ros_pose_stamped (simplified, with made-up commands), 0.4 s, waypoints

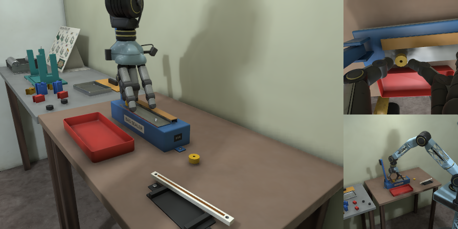R 756 199 99, 0 1 -100, -43 -90 0, 30, tips 0 -28 175, 30 114 166, 0 25 177, -30 114 165. Camera 171 -388 355, 76 54 -36, 58 -81 1
pose: {position: {x: 0.7556, y: 0.1985, z: 0.0992}, orientation: {x: -0.975, y: 0.220, z: 0.002, w: 0.003}}
gripper: {position: 0.0297}
thumb: {thumb_x: 0.0000, thumb_y: -0.0275, thumb_z: 0.1754}
index: {index_x: 0.0303, index_y: 0.1140, index_z: 0.1656}
middle: {middle_x: 0.0000, middle_y: 0.0254, middle_z: 0.1770}
ring: {ring_x: -0.0303, ring_y: 0.1136, ring_z: 0.1654}

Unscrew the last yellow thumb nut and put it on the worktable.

pose: {position: {x: 0.7564, y: 0.1984, z: 0.0982}, orientation: {x: -0.811, y: 0.585, z: 0.003, w: 0.002}}
gripper: {position: 0.0245}
thumb: {thumb_x: 0.0000, thumb_y: -0.0243, thumb_z: 0.1764}
index: {index_x: 0.0303, index_y: 0.1247, index_z: 0.1571}
middle: {middle_x: 0.0000, middle_y: 0.0228, middle_z: 0.1780}
ring: {ring_x: -0.0303, ring_y: 0.1246, ring_z: 0.1570}
